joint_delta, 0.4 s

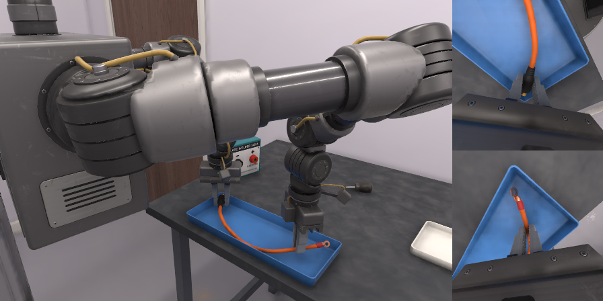R joints 100 30 -128 114 -56 -5 -162, 454 -240 896, 0 0 -100, -47 -88 0, 8. L joints 93 -1 -115 103 -68 -4 60, 434 29 895, 4 4 -100, -73 68 0, 20. Torso joints 788. Base. Camera -48 -610 1378, 57 73 -38, 79 -62 -1

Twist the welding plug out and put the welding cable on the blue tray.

R478497496486511484489499 L481499490486509483490480
